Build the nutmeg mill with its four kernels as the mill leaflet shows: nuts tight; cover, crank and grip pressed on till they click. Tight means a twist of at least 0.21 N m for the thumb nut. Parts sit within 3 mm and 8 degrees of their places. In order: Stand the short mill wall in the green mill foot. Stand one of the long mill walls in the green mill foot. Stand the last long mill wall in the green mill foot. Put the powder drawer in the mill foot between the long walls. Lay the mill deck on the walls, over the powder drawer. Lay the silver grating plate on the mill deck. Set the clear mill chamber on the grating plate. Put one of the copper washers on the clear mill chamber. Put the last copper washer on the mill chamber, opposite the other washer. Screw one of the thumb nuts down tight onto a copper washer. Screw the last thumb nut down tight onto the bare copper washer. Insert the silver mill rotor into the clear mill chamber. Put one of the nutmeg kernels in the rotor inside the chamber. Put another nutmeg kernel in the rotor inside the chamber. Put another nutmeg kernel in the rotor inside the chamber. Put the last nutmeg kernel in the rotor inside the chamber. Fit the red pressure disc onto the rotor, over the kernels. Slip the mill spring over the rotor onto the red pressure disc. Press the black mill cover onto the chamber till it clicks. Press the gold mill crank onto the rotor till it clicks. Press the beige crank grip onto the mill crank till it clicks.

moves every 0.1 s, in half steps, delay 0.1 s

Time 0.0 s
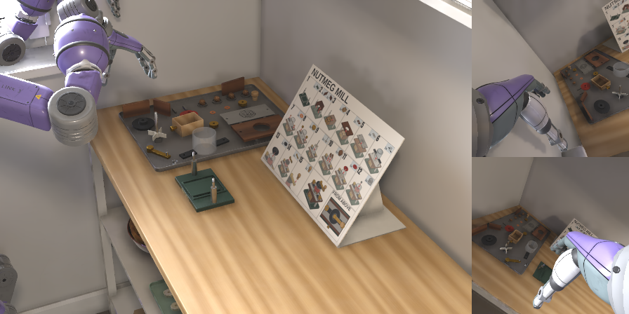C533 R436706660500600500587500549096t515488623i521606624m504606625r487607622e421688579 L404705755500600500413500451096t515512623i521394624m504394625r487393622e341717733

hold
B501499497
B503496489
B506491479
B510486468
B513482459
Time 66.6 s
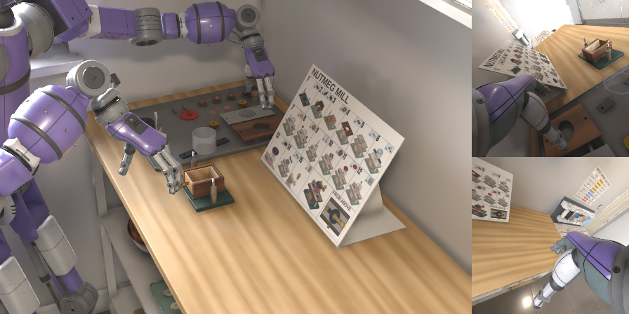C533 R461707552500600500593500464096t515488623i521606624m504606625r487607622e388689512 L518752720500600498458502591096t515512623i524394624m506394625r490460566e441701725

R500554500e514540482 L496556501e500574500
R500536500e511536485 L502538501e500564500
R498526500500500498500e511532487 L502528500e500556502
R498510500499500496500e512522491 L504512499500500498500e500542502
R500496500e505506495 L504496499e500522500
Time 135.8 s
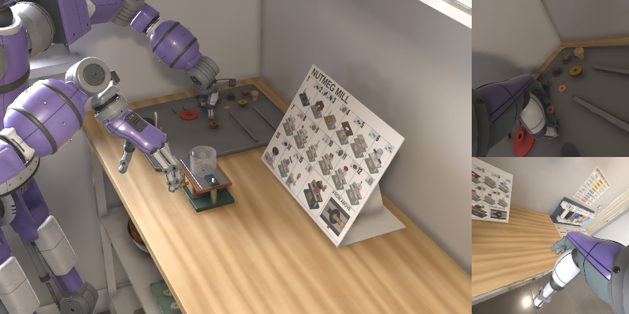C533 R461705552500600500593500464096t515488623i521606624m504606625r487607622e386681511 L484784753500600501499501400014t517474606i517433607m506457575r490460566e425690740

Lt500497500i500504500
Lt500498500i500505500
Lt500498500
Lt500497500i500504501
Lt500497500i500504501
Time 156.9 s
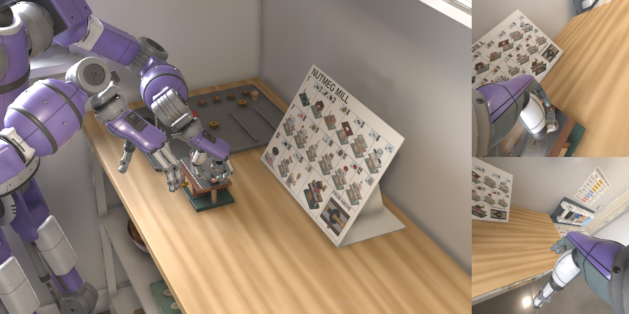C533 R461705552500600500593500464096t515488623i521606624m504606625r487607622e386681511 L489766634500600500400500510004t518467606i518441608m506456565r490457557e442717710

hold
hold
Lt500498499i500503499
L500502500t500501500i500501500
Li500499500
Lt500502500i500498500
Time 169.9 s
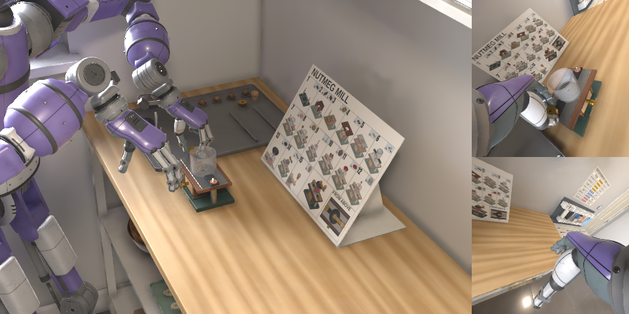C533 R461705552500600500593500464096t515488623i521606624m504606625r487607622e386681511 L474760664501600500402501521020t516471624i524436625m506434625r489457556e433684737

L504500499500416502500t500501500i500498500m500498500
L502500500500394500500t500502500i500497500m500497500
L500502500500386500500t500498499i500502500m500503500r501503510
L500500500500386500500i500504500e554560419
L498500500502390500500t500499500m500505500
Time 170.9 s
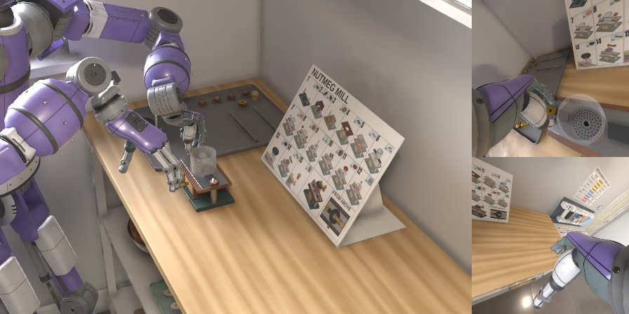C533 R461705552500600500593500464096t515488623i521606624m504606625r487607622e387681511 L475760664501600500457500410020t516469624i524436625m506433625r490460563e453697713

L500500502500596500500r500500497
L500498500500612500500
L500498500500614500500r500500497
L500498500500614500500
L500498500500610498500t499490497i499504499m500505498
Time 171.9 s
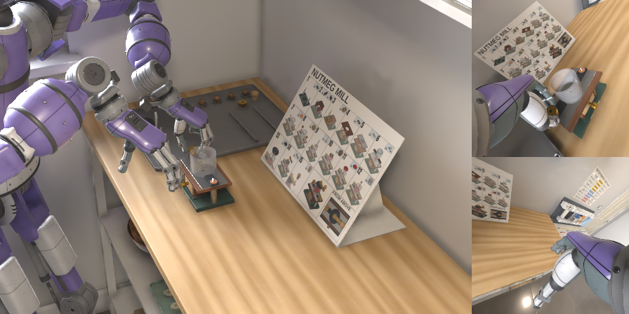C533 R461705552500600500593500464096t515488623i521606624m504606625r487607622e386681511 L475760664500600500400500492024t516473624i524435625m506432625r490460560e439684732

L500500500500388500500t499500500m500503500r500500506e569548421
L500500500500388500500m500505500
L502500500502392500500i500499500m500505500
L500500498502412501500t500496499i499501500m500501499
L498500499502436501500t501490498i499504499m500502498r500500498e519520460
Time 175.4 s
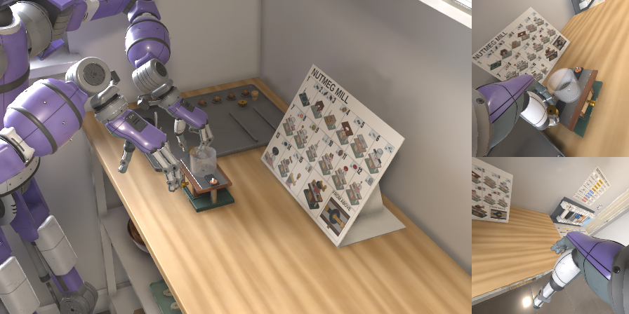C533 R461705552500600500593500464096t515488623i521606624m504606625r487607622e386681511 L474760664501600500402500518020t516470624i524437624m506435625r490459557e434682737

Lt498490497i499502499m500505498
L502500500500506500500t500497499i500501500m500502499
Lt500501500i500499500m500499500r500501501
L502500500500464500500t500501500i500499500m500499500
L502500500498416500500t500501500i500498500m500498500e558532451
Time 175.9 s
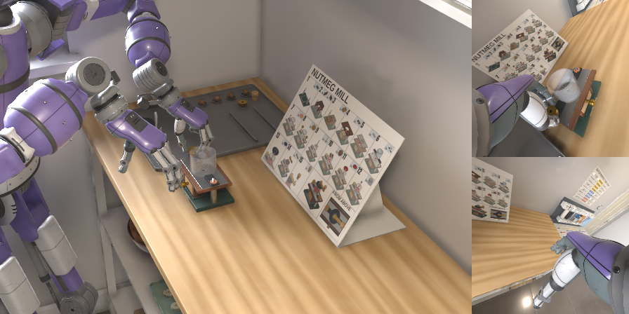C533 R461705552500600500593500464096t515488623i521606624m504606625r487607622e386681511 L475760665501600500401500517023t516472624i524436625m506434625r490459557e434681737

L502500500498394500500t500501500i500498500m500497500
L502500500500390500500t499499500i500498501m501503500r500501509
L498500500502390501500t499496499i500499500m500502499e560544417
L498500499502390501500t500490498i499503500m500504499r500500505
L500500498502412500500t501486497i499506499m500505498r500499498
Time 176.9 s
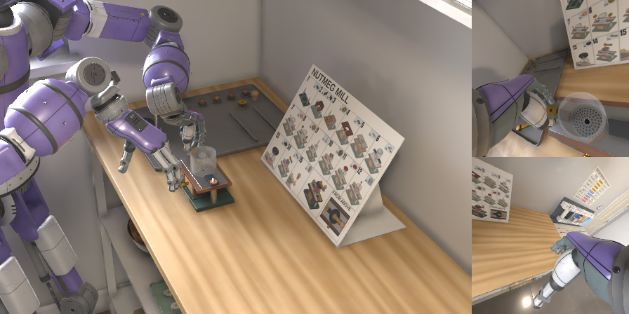C533 R461705552500600500593500464096t515488623i521606624m504606625r487607622e387681511 L475761664500600500451500413020t515470624i523435625m506435625r490460560e453697713

L502500500500610500500i500504499
L502500500500616500500t501488497i500505499m500504499r500499497
L502500500498618500500t501486496m500505498
L501500498498612500500t501489497i499504499m500504499
L501498498498574499500t501496500i500501500m500501500r500501501
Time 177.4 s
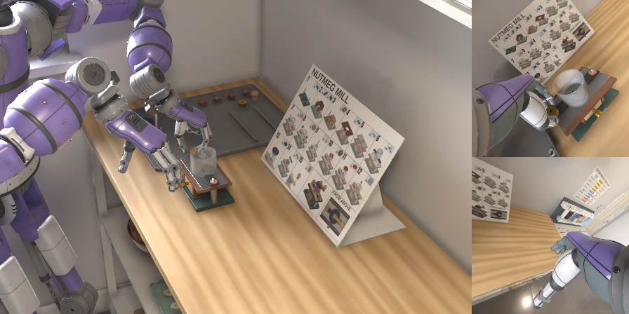C533 R461705552500600500593500464096t515488623i521606624m504606625r487607622e386681511 L475761665499600501400499498020t515471624i524435625m506436625r490459557e440685731

L501498498498530499500t500501500i500499500m500499500
L501500498498468500500t500501500i500498500m500498500
L501502498498416500500t500501500i500497500m500498500e558532451
L500502500500394500500t501501500i500498500m500498500
L500500502502388500500t500496500i500502500m500502500r500500508
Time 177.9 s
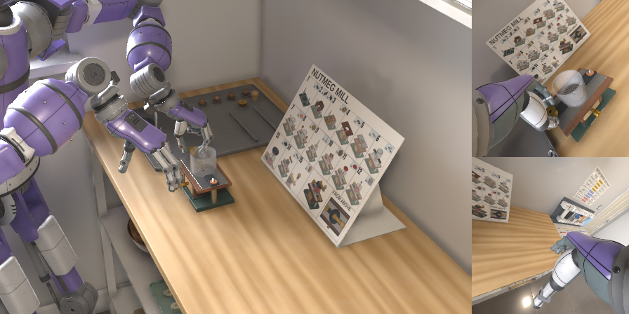C533 R461705552500600500593500464096t515488623i521606624m504606625r487607622e387681511 L475761664500600499404500471026t515474625i524432625m506433625r490460558e443687728

L498500500502388500500t500495500i500504500m500504500
L498500500502392501500t500498500e546538425
L498500500502410501500t502496499i500499500m500501500
L500500500502438500500t502491497i499502499m500503498r500500499
L498500500502472500500t502486496i499504499m500506497r500500497
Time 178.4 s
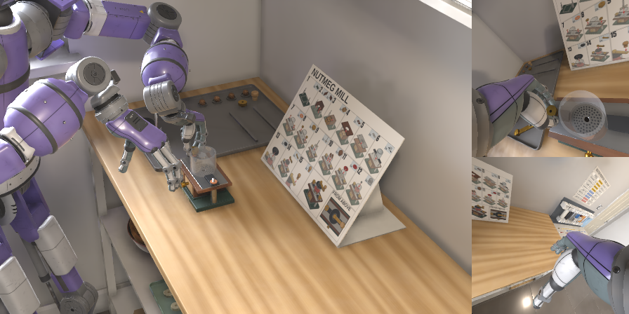C533 R461705552500600500593500464096t515488623i521606624m504606625r487607622e386681511 L475761664501600499459500409021t515470624i523435625m506434626r490460565e453696713

L498500500502510500500t501488497m500507497
L498500500500558500500t500492498i500503499m499506498r500500497
L500500502500594502500r500500497e474464556
L500500502500612500500t499492498m500506498
L500498500500614500500t499489497i499503499r500500497
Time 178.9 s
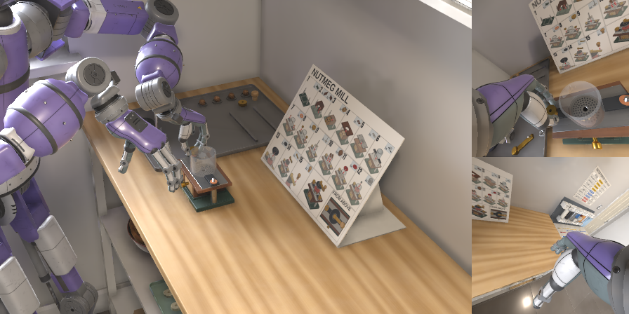C533 R461705552500600500593500464096t515488623i521606624m504606625r487607622e386681511 L475761664500600500422500438020t516470624i524436625m506435625r490460561e450693718

L500498500500616500500t499488497i499504500m500506498
L500498502500610498500t499490497i500503499m500505498
L500498502500578498500t500497499i500501499m500502499r500500501
Lt500501500i500499500m500499500
L504500499498468500500i500498500m500499500
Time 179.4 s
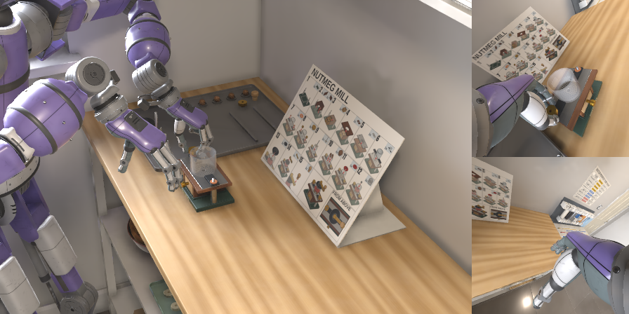C533 R461705552500600500593500464096t515488623i521606624m504606625r487607622e386681511 L474761664500600501402500521021t516471624i523435624m506434625r490460559e434681737

L502500500498416500500t500502500i500498500m500498500r500500501e556530451
L500500500500394500500t500501500i500498500m500498500
L502500500500388498500t499499500i500500501m501500500r500500506
L500500500500386500500t499499500i500502501e560546417
L500500500502392501500i500503500m500500501
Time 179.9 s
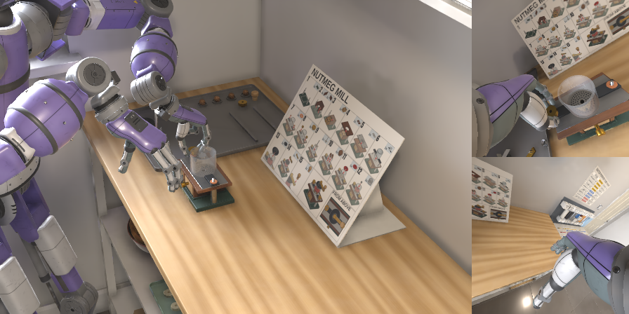C533 R461705552500600500593500464096t515488623i521606624m504606625r487607622e387681511 L475761664500600499424499435024t515473624i524434625m507433625r490460565e449692721

L500500498502410501500t500497500i500501500m499501500
L498500499502438500500t501491498i500503499m499504499r500500499
L498500500502474500500t501486496i499505498m500507497r500500497
L498500500502510500500i499506498
L500500502500556500500t501491498i499505499m500504499r500500497e490476527
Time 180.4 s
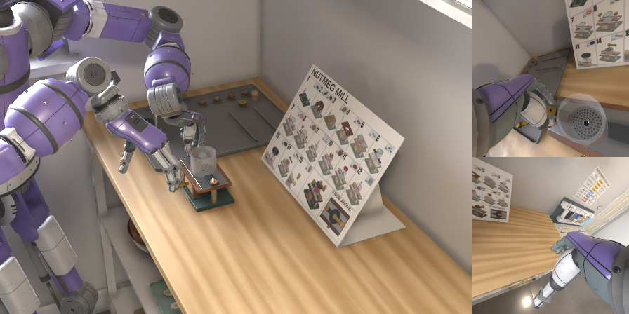C533 R461705552500600500593500464096t515488623i521606624m504606625r487607622e387681511 L475761664501600500457500410020t515470624i524435625m506434625r490460563e453697713

L500500502500596500500m500503499r500500497
L500498500500612500500
L500500500500618500500t501488497m500503499r500500497
L502500500500616500500t501487496i499506498m500504498
L502498500500612498500t501490497i499505498m500503499
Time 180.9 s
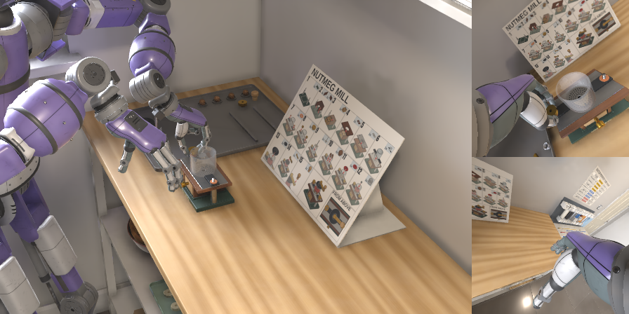C533 R461705552500600500593500464096t515488623i521606624m504606625r487607622e387681511 L474761664500600500403500476021t515471624i524435625m506435625r490460559e445688727

L502498500500578498500t500496499i500501500m500501500r500500501
Lt500501500i500499500m500499500
L501500498498468500500i500498500m500498500e521508485
L501500498498416500500t500501500i500498500m500497500
L502500500498394500500t500501500i500497500m500497500
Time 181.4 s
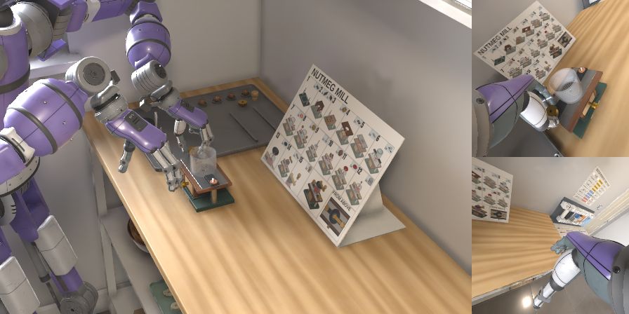C533 R461705552500600500593500464096t515488623i521606624m504606625r487607622e386681511 L475761664500600500400500492025t515473624i524433625m506433625r490460560e440684732

L500500500500388500500t500499500i500502500m500502500r500500506e569546419
L500500500502388500500i500504500m500504500
L500500498502394500500
L498500499502412500500i500499500m500499500e531530443
L498500499502436501500t501493498i500501499m500501499
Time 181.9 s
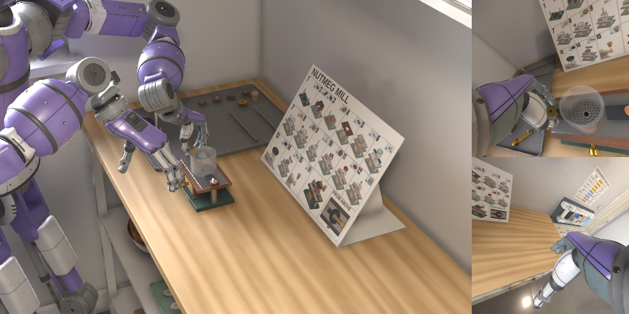C533 R461705552500600500593500464096t515488623i521606624m504606625r487607622e386681511 L475761664501600499450500413023t515473624i524435625m506433625r490460566e453695714

L500500500502474501500t501488497i499504499m500505498r500500497
L498500500500510502500t502486496i499506498m500507497
L498500500500556500500t501490498i499505499m500506498r500500497
L500500500500594500500r500500497
L500500500500612500500t500490497e458456572
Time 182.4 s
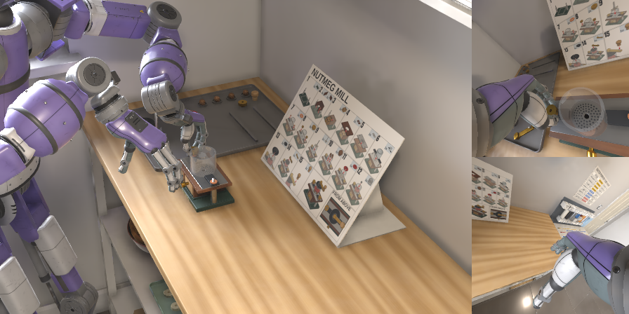C533 R461705552500600500593500464096t515488623i521606624m504606625r487607622e386681511 L475761664500600500429500430020t516470624i523436625m506434625r490460562e451693718

L500500502500616498500t500488497i499505499m500506499r500500497
L500500502500618498500r500500497
L500500500500610500500i500504499
L500498502500570500500t499487496m500505498r500499498
L502500501498524499500
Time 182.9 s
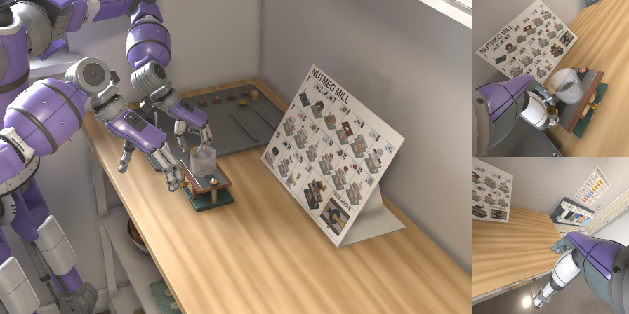C533 R461705552500600500593500464096t515488623i521606624m504606625r487607622e386681511 L474760664500600501401500516019t516470624i524436625m506435625r490459558e435682736

L502500500
Lt498488496r499499499
L502500500500500500500t499491497i499503499m500504498
L502500500500508500500t500497500i500501500m500502500r501500500
L502500500500506500500t500501500i500499500m500499500r501501501
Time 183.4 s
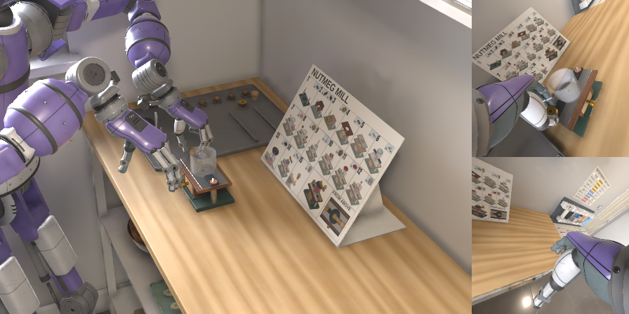C533 R461705552500600500593500464096t515488623i521606624m504606625r487607622e386681511 L474761664500600500402500518019t516470624i523437625m506435625r490458556e435681736

L502500500500464500500t500501500i500498500
L502502500500416500500t500501500i500498500m500498500e558532451
L500502500498394500500t500501500i500497500m500497500
L502500500500388500500t499498500i500500501m500501500r499501509
L500500500502386500500t500491498i500503500m500504499r499501507e562544417
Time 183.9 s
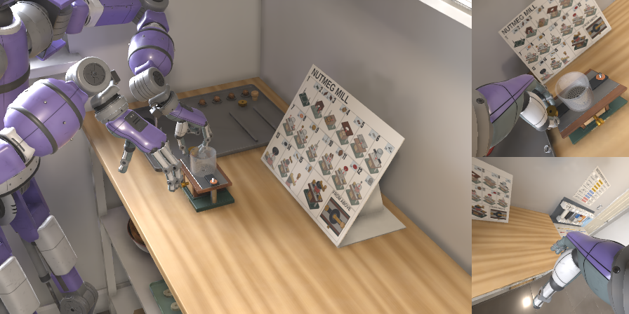C533 R461705552500600500593500464096t515488623i521606624m504606625r487607622e386681511 L475761664500600499412500453026t516473624i524433625m506432625r490459559e446689725

L498500499502392500500t500486496i499506498m500507498r500500502
L500498498502412501500t501486496i499506498m500506498r500500497
L500498500502438501500m500507498r500500497
L500498500502472500500t502488497i499506499r500500497
L498500500500510500500
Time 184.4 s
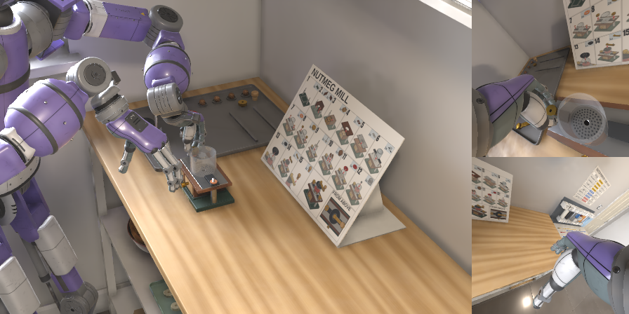C533 R461705552500600500593500464096t515488623i521606624m504606625r487607622e386681511 L475761664500600500461500408020t514470624i524436625m507434625r490460560e454697712

L500500500500558500500r500499497e489476531
L500500500500596500500
L500498500500614500500
L500500500500618500500r500499498
L500500500500618500500
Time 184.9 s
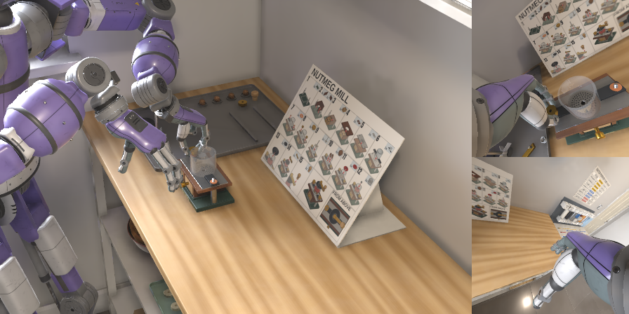C533 R461705552500600500593500464096t515488623i521606624m504606625r487607622e386681511 L475761664500600500406500466019t516470624i523437625m506435625r490458557e445688727

L500498500500610500500t500490497i500503499m500504498r500499499
L500498500498576499500t500497499i500501499m500501499r500500501
L502498500t500501500i500499500m500499500r500501501
L502500500498468500500t500501500i500499500m500499500r500501501
L502500500498416500500t500501500i500498500m500498500e558530451
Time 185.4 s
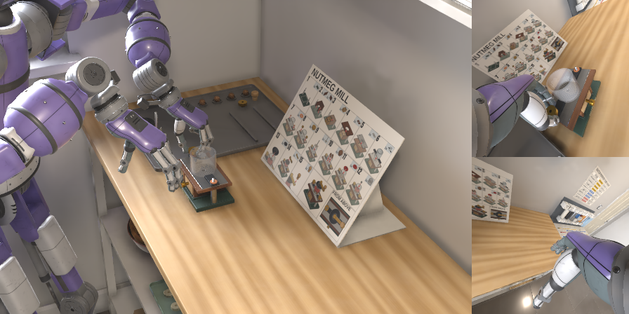C533 R461705552500600500593500464096t515488623i521606624m504606625r487607622e386681511 L475761664500600500401500510023t516472624i524435625m506434625r490459557e436682735

L502500500500392500500t500502500i500497500m500497500
L502500500502388500500t499499500i500499500m499500500r500501509
L500500500500386500500t499492499i500503500m500503500r500501508
L498500500500390500500t500487497i499506499m500506499r500500503e546538425
L498500500502412501500t501486496i499507498m500506498r500500497
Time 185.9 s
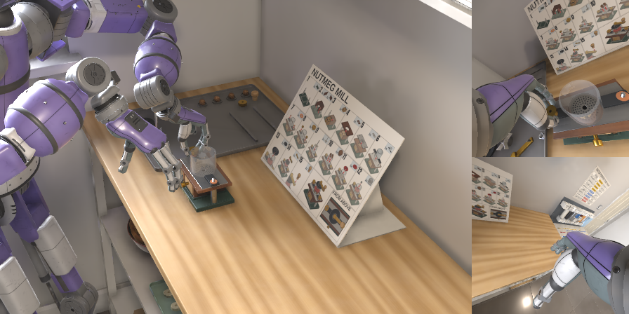C533 R461705552500600500593500464096t515488623i521606624m504606625r487607622e387681511 L475761664501600499438499422021t515470624i524435625m506433625r490460564e452693717

L500500500502436501500m500506498r500500497
L498500500502472501500m500507498r500500497
L498498500502510500500t501490497i499505499m500506498r500499497
L500500500500558500500t501492498i499504499m500505498
L500500500500596500500t500491498i499505499r500499497e473464556
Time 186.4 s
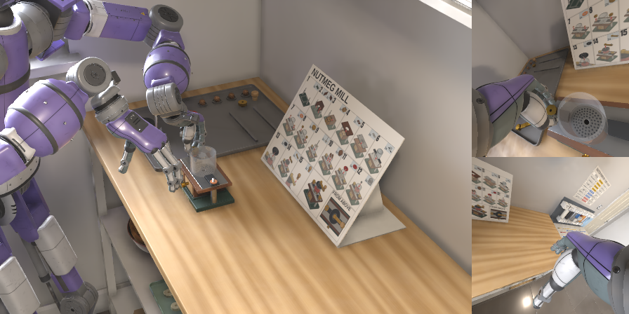C533 R461705552500600500593500464096t515488623i521606624m504606625r487607622e386681511 L475761664500600500445500417020t516469624i523436625m506434625r490459559e453695715

L500500502500612500500i500504499
L500500502500618500500t500489497i500504499r500499498
L500500500500618500500t500487497i500504499m499505499r500499499
L500498500500610498500t500490497m500504499
L500498502498576499500t500497499i500501500m500501500
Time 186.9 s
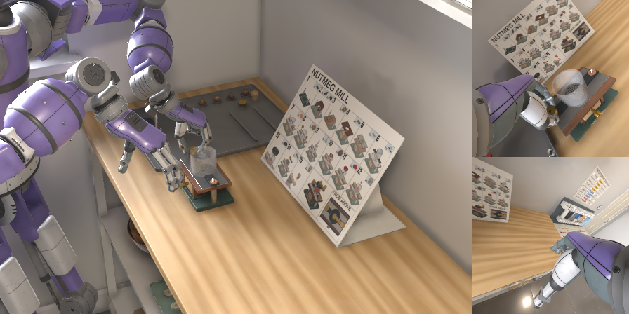C533 R461705552500600500593500464096t515488623i521606624m504606625r487607622e386681511 L474761664500600501400500507019t516470624i524437625m506435625r490457556e437683734

Lt500501500i500499500m501499500r500501501
L502500500498468500500t499502500i500498500m500498500
L502500500500416500500t499502500i500498500m500498500e558530451
L502500500500394500500i500498500m500498500
L502500500500390500500t499497500r500501509
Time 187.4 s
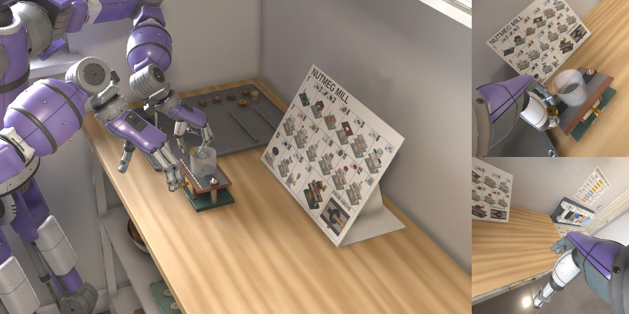C533 R461705552500600500593500464096t515488623i521606624m504606625r487607622e386681511 L475761664500600499404500472025t516473624i524434625m506432625r490458557e444686728

L500500500500388500500t499494499i499501500m500502500e561544419
L500500500502392500500t500489498i499504500m500505499r500500504
L500498498502410500500t501486496i499506499m499507498r500500497
L500500500502438501500r500500497
L500500500502474501500t502487496i499507498m500507498r500500497
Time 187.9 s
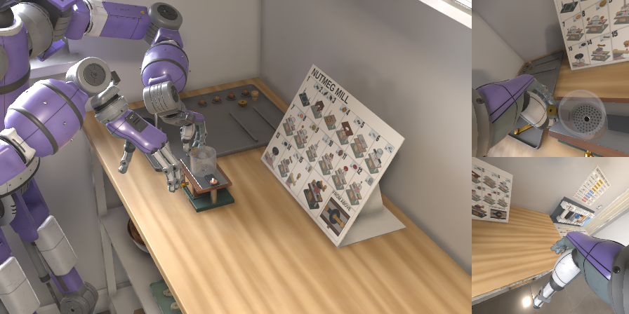C533 R461705552500600500593500464096t515488623i521606624m504606625r487607622e387681511 L475761664500600499459500409020t514469624i523435625m506433625r490459562e454696713

L498500500502510500500r500500497
L500500502500556500500e489476530
L500500502500594500500r500499497
L500500500500614500500
L500500500500618500500
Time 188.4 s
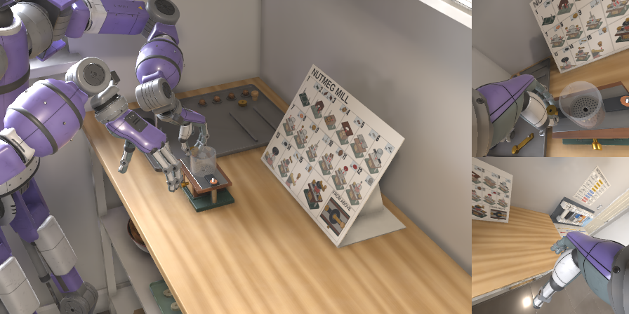C533 R461705552500600500593500464096t515488623i521606624m504606625r487607622e387681511 L475761664500600500416500445019t516470624i523436625m506434625r490459558e449690722

L500500500500620500500t500487496r500499498
L500498500498610499500t500490498i500504499m500504499r500499499
L502498500498574499500t500496500i500501500m500501500
Lt500501500i500499500m500499500r500501501
L502500500498470500500i500498500m500498500e520506483
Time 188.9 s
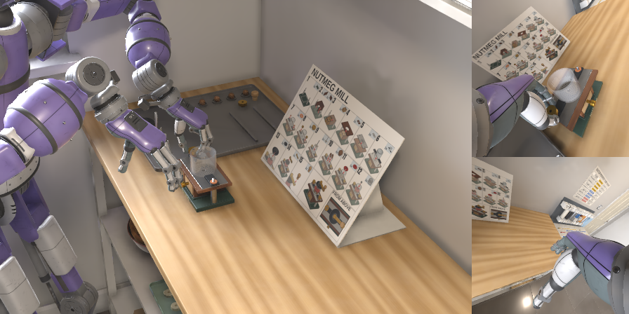C533 R461705552500600500593500464096t515488623i521606624m504606625r487607622e387681511 L474761664500600500402500519021t516471625i524436625m506434625r490458556e435682736

L502502500498418500500t500501499i500497500m500498500
L502500500500394500500t500501500m500498500
L500500500500388500500t499499500i500502500m500503500r500501509e571546419
L500500498502388500500t499500500i500504500m500505500
L500500498502390500500
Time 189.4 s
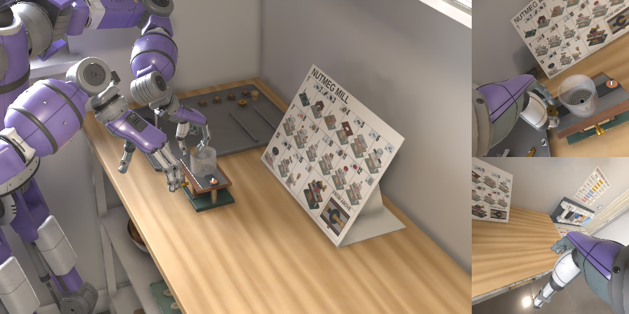C533 R461705552500600500593500464096t515488623i521606624m504606625r487607622e387681511 L475761664500600499424500435023t515473624i524435625m506434625r490460564e450691720

L500500498502412501500t500496499i500499500m500501499
L498500499502438501500t501491498i500501499m499504498r500500498e518518463
L496500499500474500500t501486496i499504498m499506497r500500497
L498500500500510500500i499506498m500507497r500500497
L500500502500558500500t501491498m500506498r500500497
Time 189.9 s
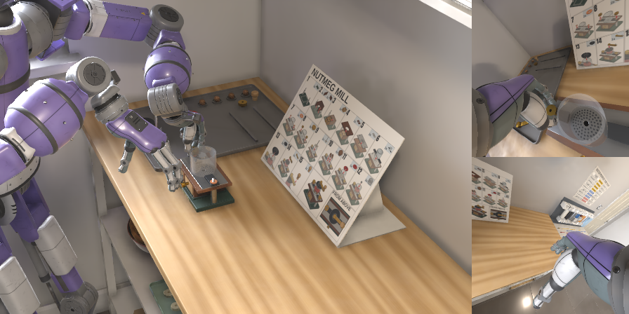C533 R461705552500600500593500464096t515488623i521606624m504606625r487607622e386681511 L475761664501600500457500410020t515470623i524435625m506434625r490460563e454695713

L500500500500596500500t501490497i499507498m500506498r500500497
L500498500500614500500t500491498i499505499m500505499r500500497e458456572
L500498500500616500500t500489497i499505499r500499497
L500500500500616500500t500488497i499506499m500505498r500499497
L500498500500610498500
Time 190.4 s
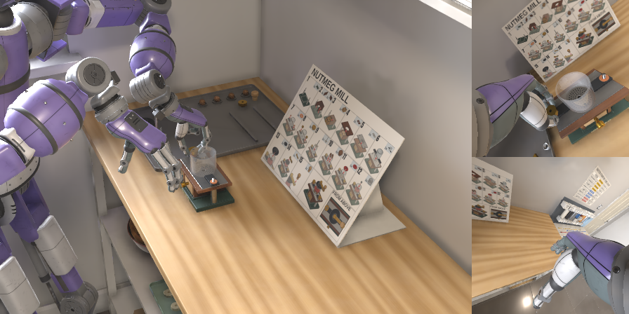C533 R461705552500600500593500464096t515488623i521606624m504606625r487607622e387681511 L475761664499600500401499486020t515471624i524436625m506435625r490459558e441685731

L500498500500570498500r500499498
hold
L502498500498504500500
Lt499492498i499503499m501503499r500499499
Lt499490498i499504499
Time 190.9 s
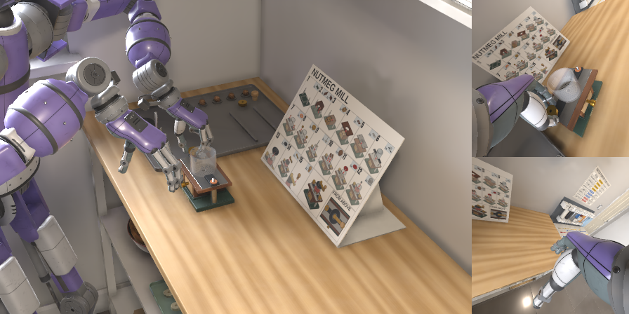C533 R461705552500600500593500464096t515488623i521606624m504606625r487607622e387681511 L474761664500600500402500518020t516471624i524436625m506435625r490457556e435681736

L502500500t499494498i499503499m500502499
L502500500500508500500t500498500i500501500m500501500
L502500500500506500500t501500500i500499500m499500500r500501501
L500500500500464500500t500501500m500499500
L500502500500416500500i500498500m500498500e559530448
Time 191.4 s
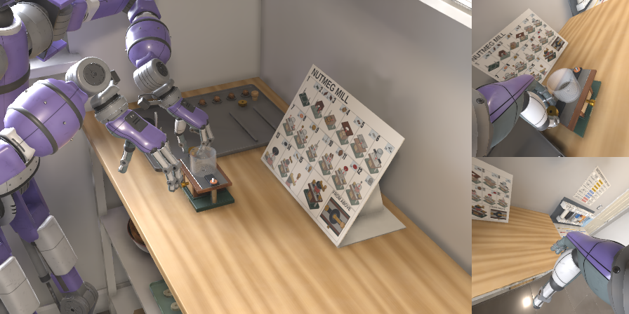C533 R461705552500600500593500464096t515488623i521606624m504606625r487607622e387681511 L475761665500600500401500510023t516473625i524435625m506434625r490458556e436682735

L501502498500392500500t500501500i500498500m500497500
L501500498500388500500t500499500i500499500m501503500r500502510
L498500500502390500500t500496500i500501500m501502500r500502509
L498500500502394500500t500491498i500504499m500504499r500501505e546538427
L498500500502410501500t501486496i499507498m499506497r500499498
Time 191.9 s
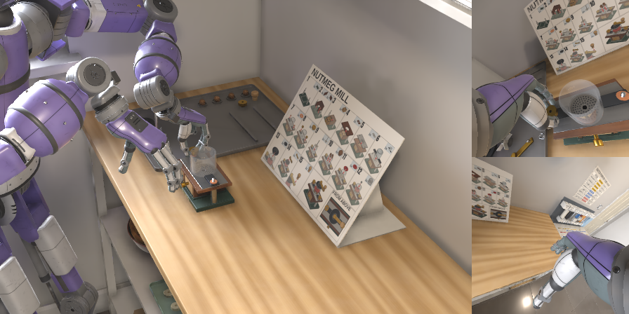C533 R461705552500600500593500464096t515488623i521606624m504606625r487607622e387681511 L475761664501600499438500422022t514472624i524434625m507434625r490460565e452693716

L500498500502438501500t502486496r500500497
L500500500502472500500i499506499m500506498r500500497
L500500500500510500500r500500497
L500498500500558500500t503487496
L502500501500596500500i499507498r500499497e473464556
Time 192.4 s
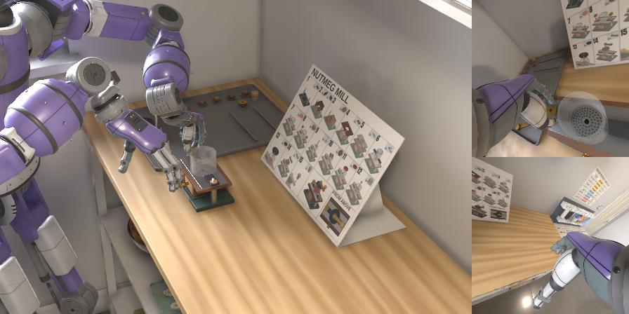C533 R461705552500600500593500464096t515488623i521606624m504606625r487607622e386681511 L475761664500600500445500416020t515470624i524435625m506435625r490459560e453694715

L502500500500614500500
L502498500500614500500
L502498500500614500500r500499498
L501498498500612498500t501489498i499505499m500503499
L501498498498576499500t500496499i500501500m500501500r500500501
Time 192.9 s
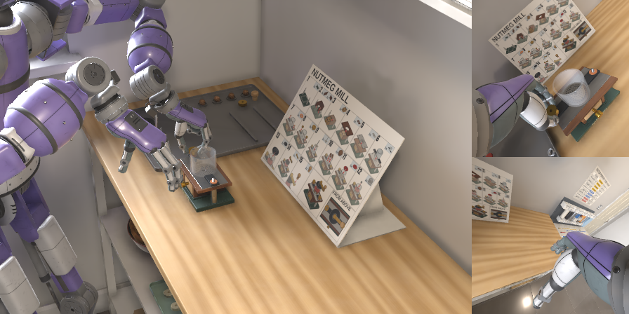C533 R461705552500600500593500464096t515488623i521606624m504606625r487607622e386681511 L475761665500600501400500497020t515471624i523436625m506436625r490458557e441685731

Lt500500499i500499500m500499500
L501500498498468500500t500501500i500499500m500498500
L501500498498418500500t500501500i500498500m500498500e558528451
L500500500500392500500i500498500m500498500
L500500502502388500500t500497500i500502500m500502500r500502508
